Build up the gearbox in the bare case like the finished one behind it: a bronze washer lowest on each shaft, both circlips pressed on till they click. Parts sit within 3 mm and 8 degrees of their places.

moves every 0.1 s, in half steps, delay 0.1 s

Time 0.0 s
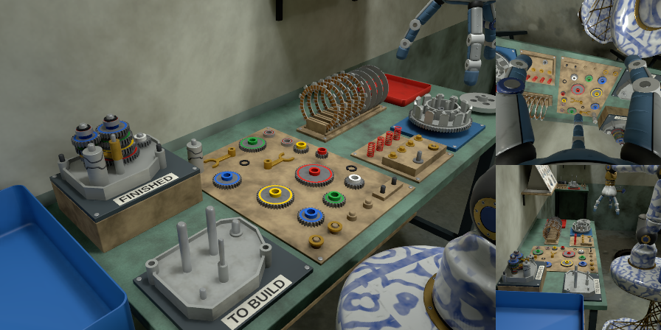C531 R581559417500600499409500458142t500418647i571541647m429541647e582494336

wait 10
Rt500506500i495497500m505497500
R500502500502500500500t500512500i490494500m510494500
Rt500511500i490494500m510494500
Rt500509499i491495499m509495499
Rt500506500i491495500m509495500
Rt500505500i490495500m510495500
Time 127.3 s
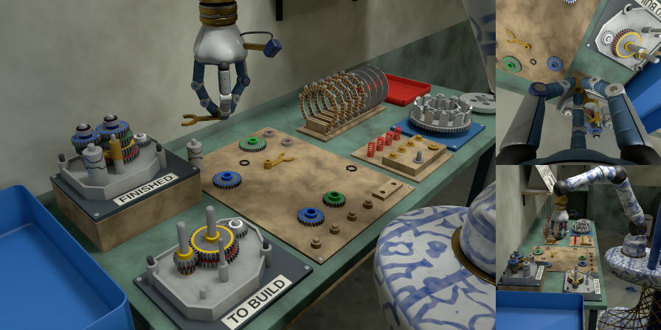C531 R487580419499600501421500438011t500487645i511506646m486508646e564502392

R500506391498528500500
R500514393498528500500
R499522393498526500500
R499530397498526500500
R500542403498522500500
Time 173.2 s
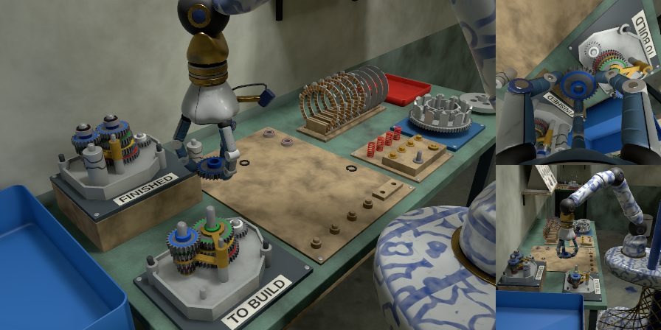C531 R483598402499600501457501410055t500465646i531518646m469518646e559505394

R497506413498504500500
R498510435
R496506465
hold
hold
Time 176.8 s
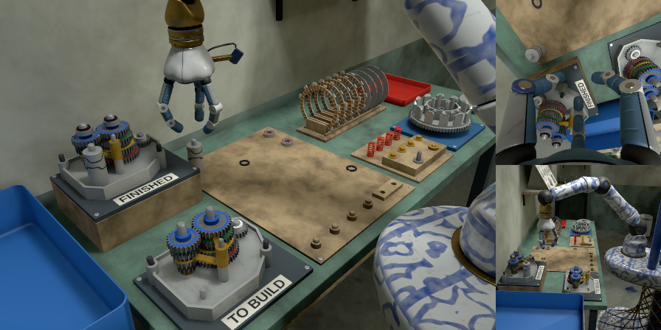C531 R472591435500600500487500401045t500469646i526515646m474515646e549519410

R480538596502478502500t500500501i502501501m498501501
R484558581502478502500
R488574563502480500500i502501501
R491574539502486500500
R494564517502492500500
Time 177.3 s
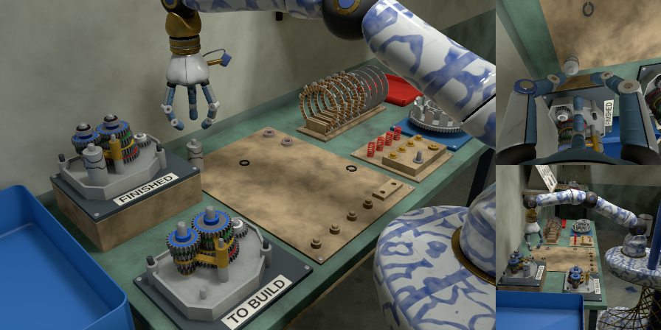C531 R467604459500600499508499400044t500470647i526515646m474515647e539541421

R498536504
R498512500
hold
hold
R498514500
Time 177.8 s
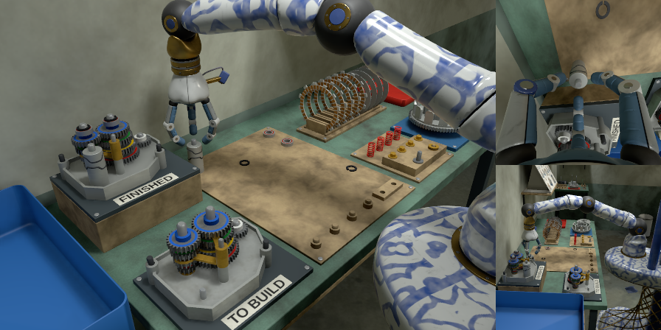C531 R466613461500600500512500401044t500470647i526515647m474515647e538545422

R498528500
R498530498
R500526498t500504500i498499500m503499500
R500520500t500506500i496498500m505497500
R500514502t500506500
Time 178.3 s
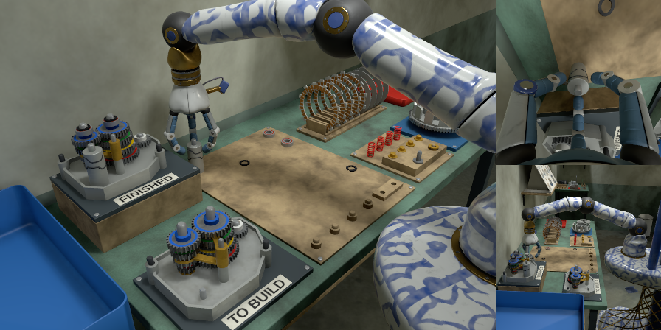C531 R466619461500600500512500401044t500471647i526515647m474515647e538546423

R500508500t500506500i496497500m505497500
Rt500506500i496497500m505497500
Rt500501500i496497500m505497500
Rt500502499i499499499m501499499
Rt500508496i491495496m509495495
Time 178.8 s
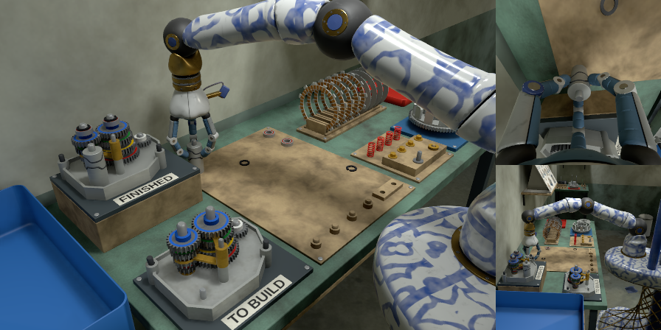C531 R466621461500600500512500401031t500477648i522512647m480511647e538547423

Rt500515493i484492492m516491491
Rt500518492i479489489m521488489
hold
Ri480488489
hold
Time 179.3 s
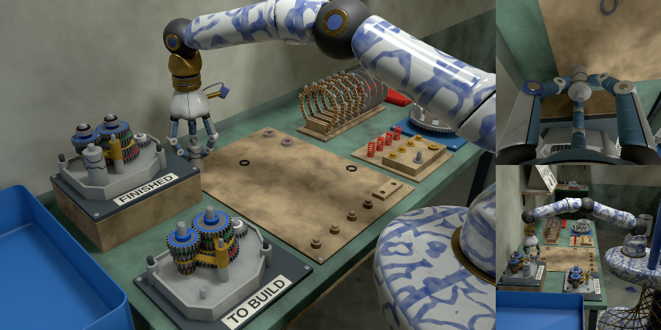C531 R466621461500600500512500401028t500479646i521512646m482511646e538547423

R500496500
hold
hold
hold
R502472498
R502446496
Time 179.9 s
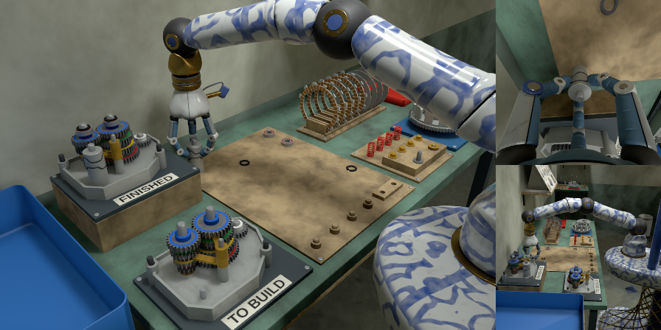C531 R466621461500600500512500401028t500479646i521512646m482511646e538547423

R503420488
R503406478
R505402460500502500500
R507408446500504500500
R511416433500504500500
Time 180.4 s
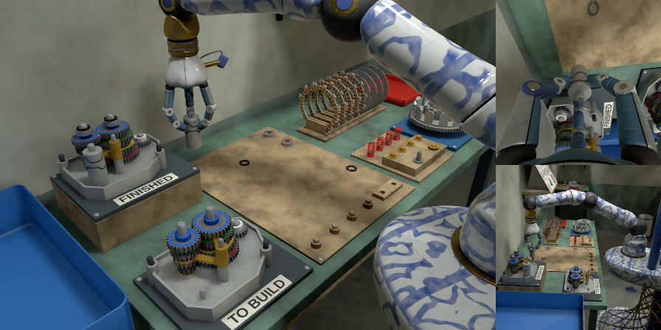C531 R467600456500600500511501401028t500479646i521512646m482511646e540537419

R512426423498504500500
R511438413498504500500
R512448407498504500500
R513456401498504500500
R513466397498506500500
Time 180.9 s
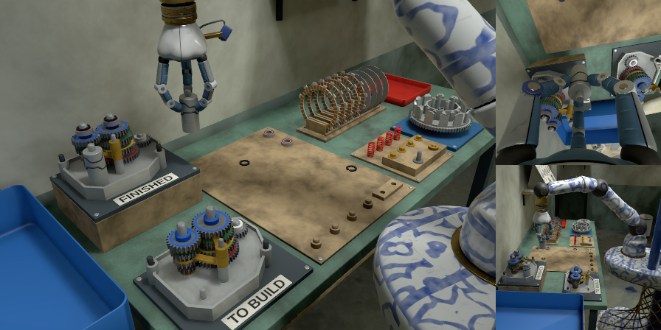C531 R470581434499600501507501400028t500479646i521512646m482511646e548519409

R511476397
R513482395500504498500
R513490395500504498500
R514500393498504500500
R513510395498504500500
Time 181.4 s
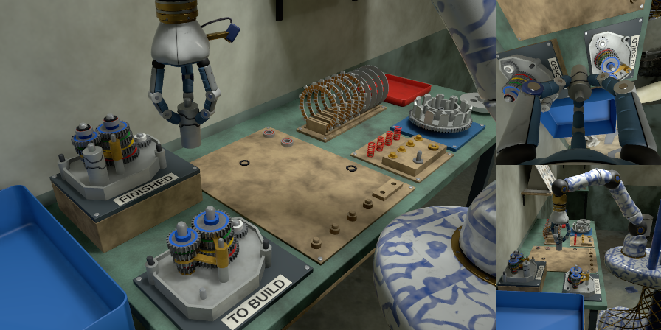C531 R474576405500600501503501400028t500479646i521512646m482511646e555508396

R513516395498506500500
R511528399
R510538403498504500500
R511552411498504500500
R510564419498504500500
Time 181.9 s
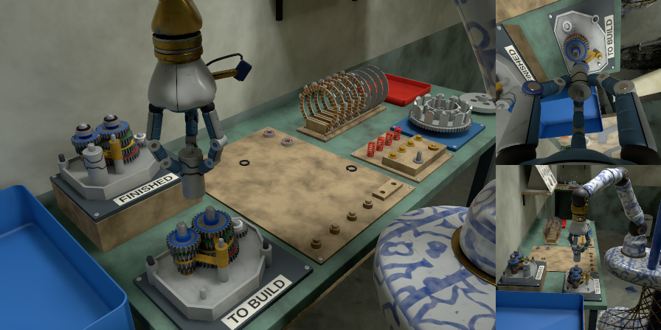C531 R478582377500600501498501400028t500479646i521512646m482511646e558504386

R508578435500504500500
R506586452500504500500
R504578472
R502564486
R501534496
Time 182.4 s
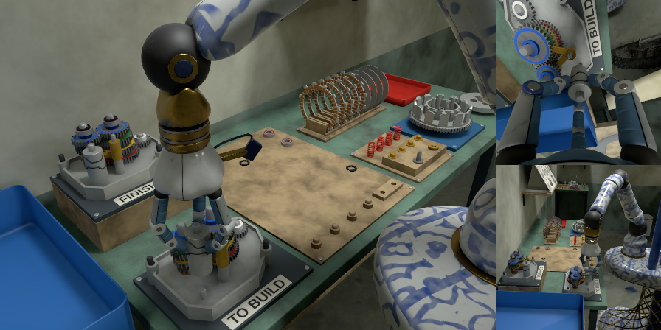C531 R481604361500600501495501400028t500479646i521512646m482511646e551507383

hold
R502498500
hold
R500500500
R498506500
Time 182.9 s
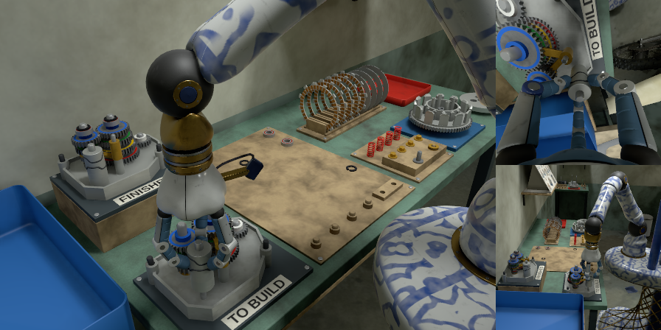C531 R481608360500600500495500400028t500479646i521512646m482511646e549508383

R496514499
R498518500
R500516500
R500516500
R500516500
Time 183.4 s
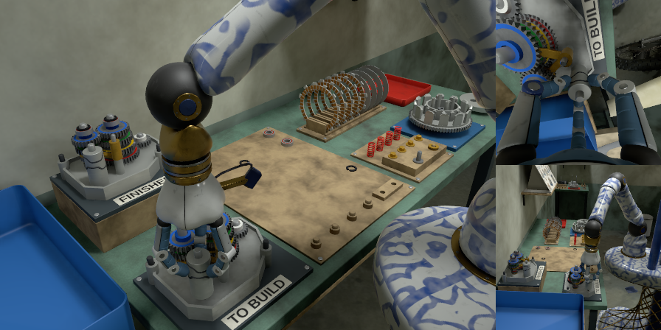C531 R480612360500600501495501400028t500479646i521512646m482511646e547509384

R502514500t501515494i479488489m519489489
R502508500
R500502502
R500500500
R500500500
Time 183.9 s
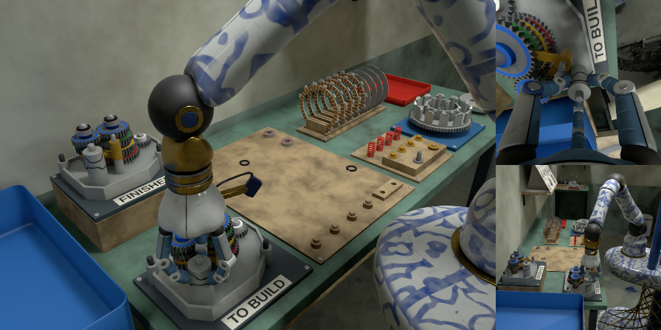C531 R480615360500600500495500400029t500478647i521512646m481511646e546510384

hold
Rt500512495i484491492m515491492
Rt500504499i494497498m505497498
Rt500499500i501500500m499500500
R500498500t500499500i501501500m499501500
R500494500t500498500i501501500m499501500
R500482500t500498500i502501500m499501500
R500466500t500494500i504502500m496502500
R502444500i504502500m496502500
R502428500t500497499i502501500
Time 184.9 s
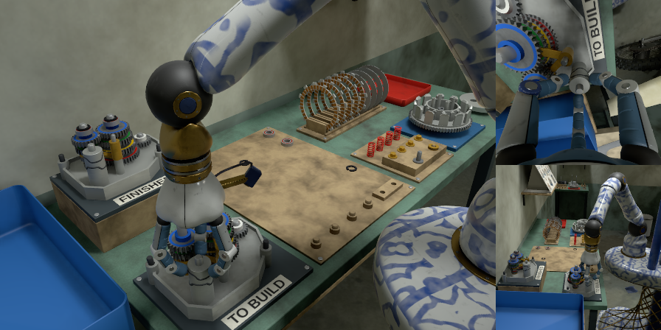C531 R480610360500600500495500400038t500473647i525514647m478513647e547509384

R500432500i499500500m498501500
R500446498
R500470500
hold
hold
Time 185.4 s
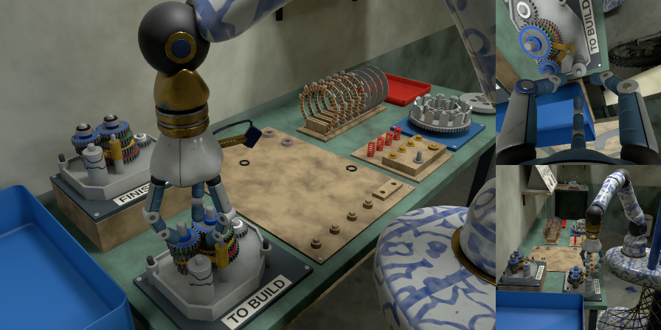C531 R480596360500600501495501400041t500472646i525514646m476514647e553505382

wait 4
R500502500
hold
hold
hold
Rt500497501i502501501m497501501
Rt500484505i513508504m486508504
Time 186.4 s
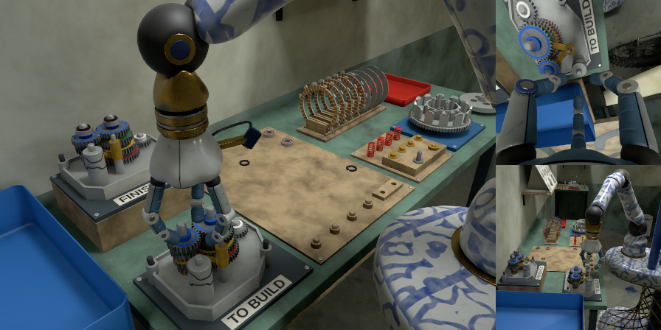C531 R480597360500600501495501400041t500472646i525514647m476514647e553505382

Rt500469505i530517504m470517504
Rt500455500i540523500m461523500
Ri534520496m466520496
Rt500477495
Rt500490497i509505497
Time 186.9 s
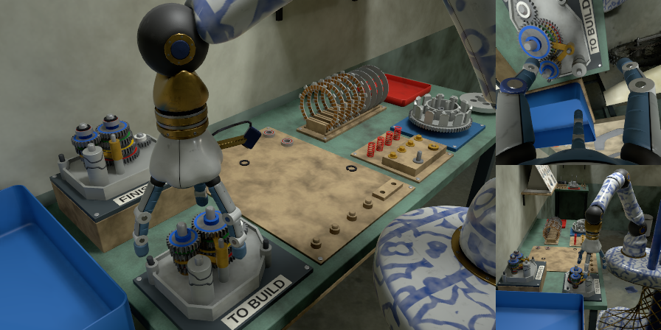C531 R480597360500600501495501400135t500425649i566538649m434538649e553505382

hold
hold
hold
R507498523500502500500t500511500i495497500m505497500
R516500548500504500500t500513500i490494500m510494500
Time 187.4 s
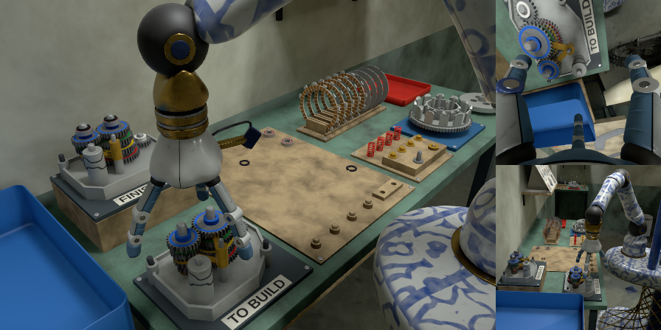C531 R480597361500600501495501400142t500418647i571541647m429541647e553505382

R525504574500506500500t500511500i490494500
R531508591500508500500t500507499i491495499m508495499
R534510599500512500500t500506499i491495499m509495499
R534512601500514500500t500505500i491495500m509495500
R534514601500514500500t500505500i490494500m510494500
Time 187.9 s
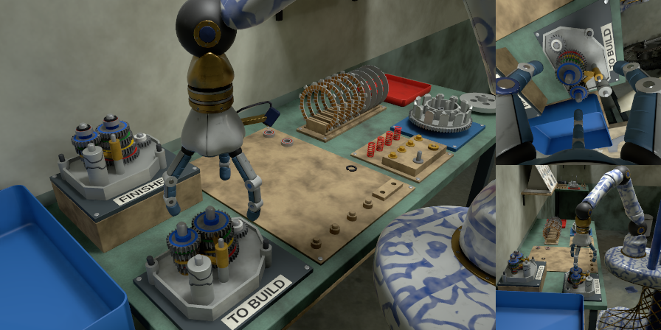C531 R487599383499600500486500401113t500435646i555532646m444532647e561502387

R534514601500516500500t500506500i489494500m511494500
R535516601502516498500t500507500i490494500m510494500
R534516601502516498500t500508500i490494499m510494500
R534516601502516500500t500508500i490494495m510494496
R534518601502516500500t500508500i490494492m510494492
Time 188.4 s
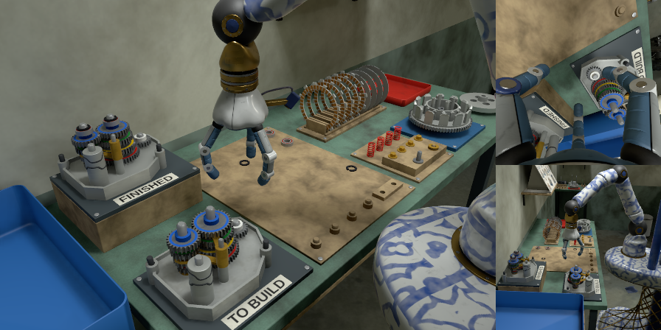C531 R496603411500600500472500404084t500445647i541523646m459524647e566502394

R534518599500516500500t500508500i489494487m510494488
R534520599500516500500t500510497i491495490m510494489
R534520599502516500500t500512492i496498494m504498494
R532520599502516500500t500512489i497498498m504498497
R534522599502516498500t500512489
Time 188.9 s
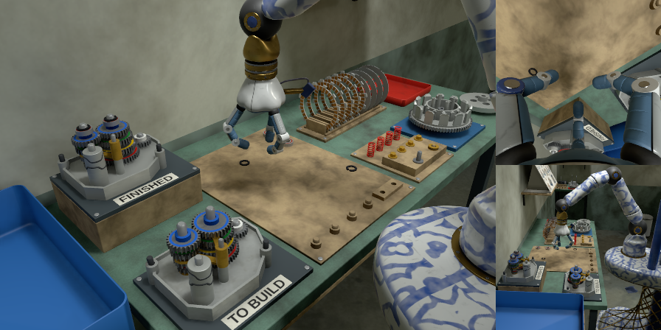C531 R505608439500600500457499410052t500461641i527516633m473516633e568506405

R534524599502516498500t500508498i495497498m504498498
R534524597502516500500t500497502i499500500m501500500
R534524597502516500500t500498499
R532528597500516500500t500501496i502501501
R532532597500516500500t500503498i499499500m501499500
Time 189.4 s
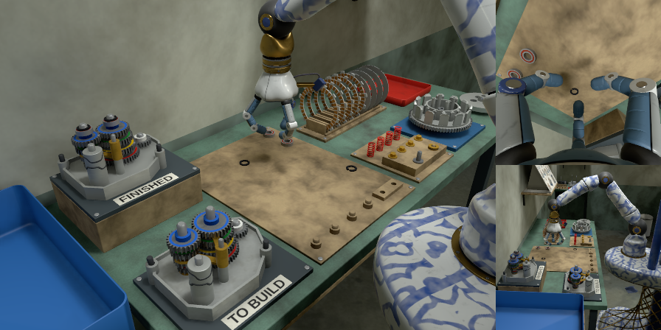C531 R514615467500600500444500417045t500467635i525515632m475515632e568514418

R533536593502512500500t500505499i493496497m507496497
R531538589502510500500t500499500i499499500m501499500
R521540569t500506497i496497498m504497498
R515540544502504500500t500500499i504502502m496502502
R507526521m496502501
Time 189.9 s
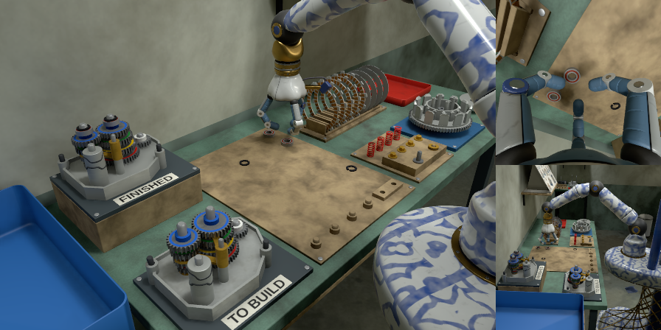C531 R521626489500600499436499423036t500472632i521512631m479512631e568528432

hold
R500498500
Ri501501500
hold
hold
R498514500
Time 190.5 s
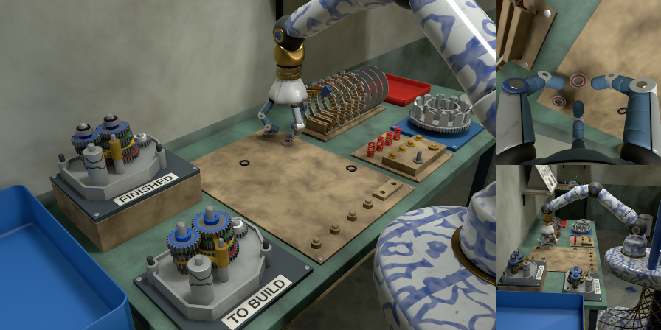C531 R521628491500600500436500423043t500470633i525515633m474515632e568530434

R498528500
R498532500
R500528500t500504500i498498500m502499500
R500522500t500506500i496497500m504498500
R500514500
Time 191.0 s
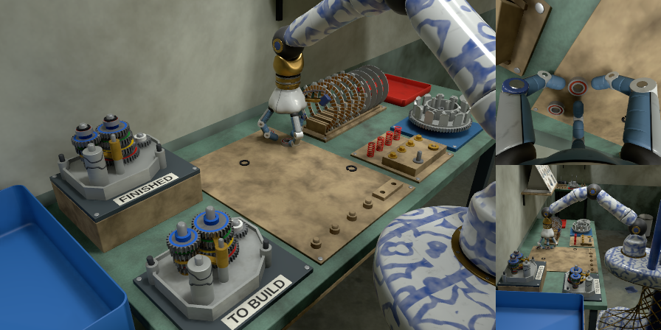C531 R521634491500600500436500423042t500471633i525515633m475515632e567533436

Rt500504500i495498500m504498500
R500502500t500503500i495498500m504498500
Ri496498500m504498500
Rt500503500i496498500m504497500
Rt500499499i498499499m501499499
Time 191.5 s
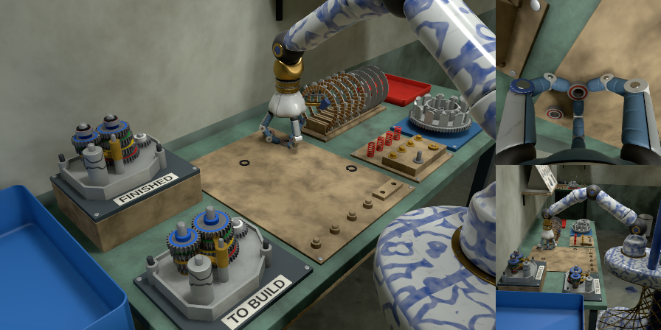C531 R521636491500600500436500423029t500478633i519511633m480512633e567534436

Rt500501498i496498497m504498497
Rt500503497i493496496m506496496
hold
R500496498t500504498
R500478498i495497497
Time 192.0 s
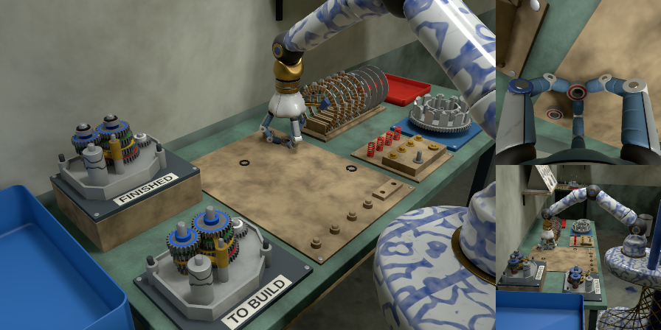C531 R521636491500600500436500423027t500477632i518510631m481510632e566534436

R497458494
R489446472500498500500
R478444449
R470446432500496500500
R464454419500492500500
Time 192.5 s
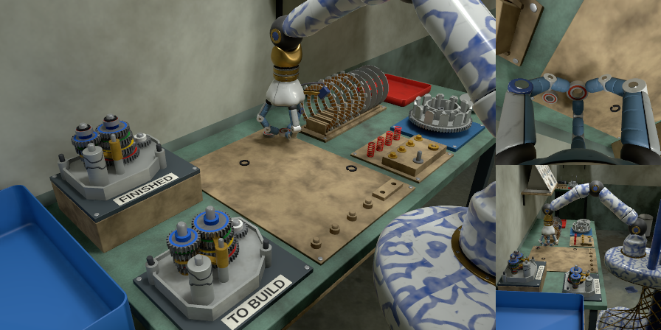C531 R519626485500600500436500423027t500478632i518510632m481510632e567526431

R461460412500492500500
R461464408498490500500
R461470408498490500500
R459472408498490500500
R459474408498490500500
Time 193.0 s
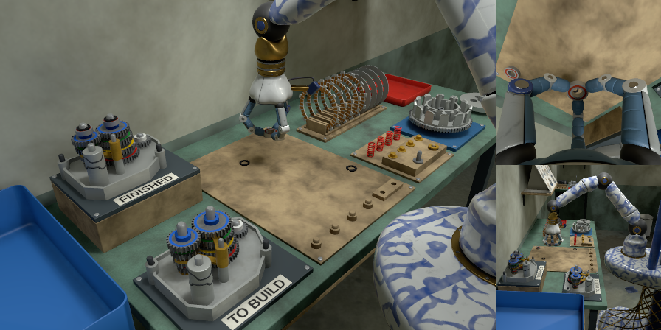C531 R509615461500600501443501418027t500478632i518510632m481510632e566514417

R459476408498490500500
R460478406498490500500
R460482406498492500500
R460482406500492500500
R460482406500490500500
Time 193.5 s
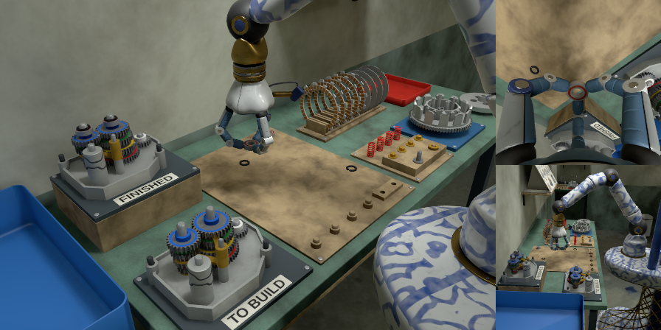C531 R498609435500600500451500413027t500478632i518510632m481510632e564508405

R458484404498490500500
R458486406498490500500
R458486406498490502500
R460488404498490502500
R460490406500490500500
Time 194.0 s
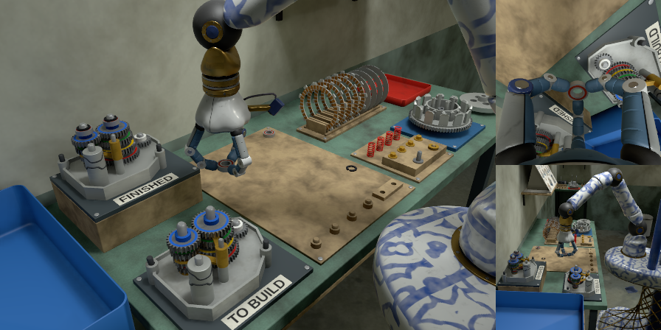C531 R487605408500600500459500409027t500478632i518510632m481510632e559506397

R460490406500490500500
R460492404498492500500
R461498408498494500500e466512469
R467504425i496496497
R475508442500498502500
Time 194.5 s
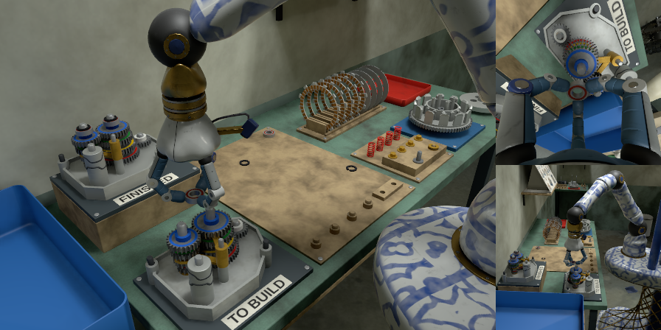C531 R476603382500600500467500406027t500478632i518510632m481510632e551508389

R486506470
R497502492
hold
hold
R500508500
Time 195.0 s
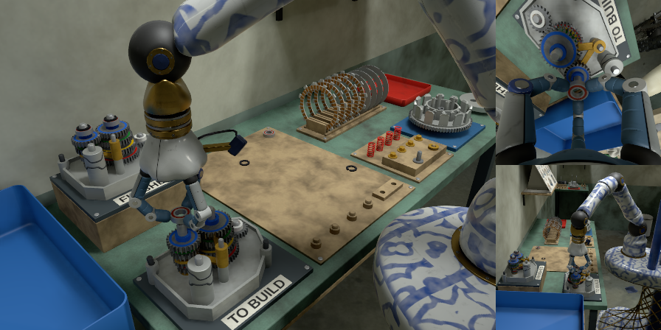C531 R473604374500600500467500405027t500477632i518509632m482510631e547510386

R498516500
R498520500
R500518500i495497497m504496497
R500518500
R500520500
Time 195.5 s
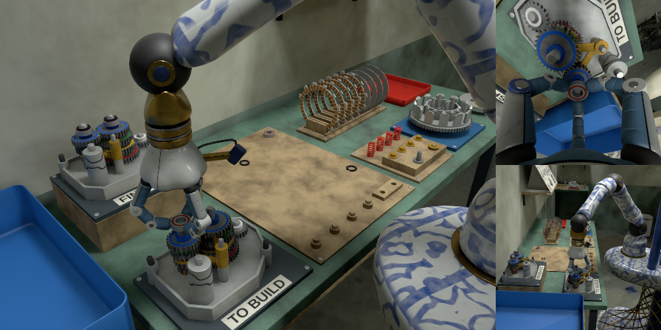C531 R473608374500600500467500405027t500477632i518509632m481510631e546511386

R500516500
R500510502
hold
R502502500
R502500500
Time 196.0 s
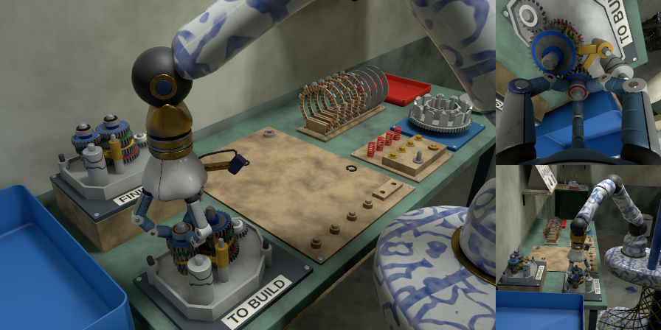C531 R473612374500600500467500405027t500477632i518509631m481510631e545512387

hold
Rt500503499i496498498m503497498
Rt500501500i499499500m501499500
R500498500t500499500i501500500m499500500
R500496500t500499500i501500500m499501500
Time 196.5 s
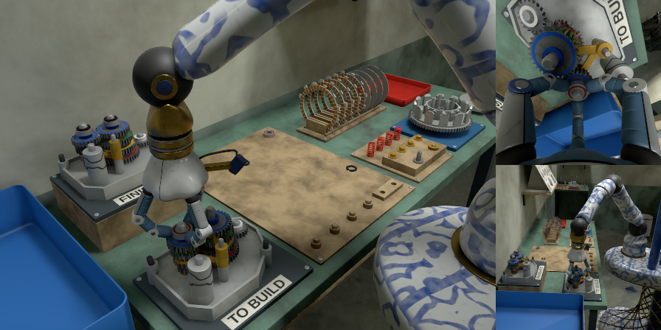C531 R473612374500600500467500405027t500477632i518509631m481510632e545512387

R500494500t500498500i502501500m499501500
R500478500t500498500m498501500
R502464502
R506464515500502500500t500496500i505503500m496503500
R510470534500504500500i505504500
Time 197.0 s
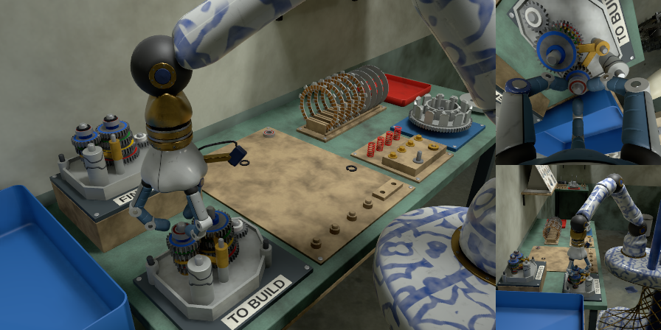C531 R473607375499600500467500405032t500474632i520510632m479511632e546511386

R518482561500506498500
R525492586500510498500i502502501m498502501
R530498597500516500500
R532504601500520500500
R532508601500522500500
